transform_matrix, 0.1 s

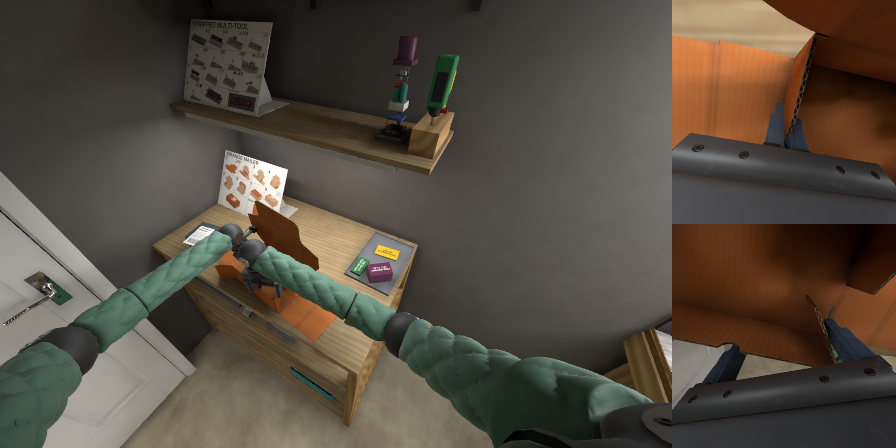R 704 158 62, 0 0 -100, -35 -94 0, 100. L 895 217 17, 18 -21 -96, -76 -65 0, 3. Base. Camera 145 -10 853, 74 -12 -66, -16 -99 0
right matrix: 0.937 -0.348 0.004 0.704 -0.348 -0.937 0.001 0.158 0.004 -0.003 -1.000 0.062; gripper: 0.100
left matrix: 0.624 -0.760 0.183 0.895 -0.730 -0.650 -0.211 0.217 0.279 -0.001 -0.960 0.017; gripper: 0.003
base: 0.000 0.000 0.000

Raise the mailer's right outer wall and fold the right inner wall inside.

right matrix: 0.964 -0.265 0.003 0.683 -0.265 -0.964 0.001 0.138 0.003 -0.002 -1.000 0.065
left matrix: 0.622 -0.762 0.179 0.893 -0.733 -0.648 -0.210 0.217 0.276 0.000 -0.961 0.002; gripper: 0.000
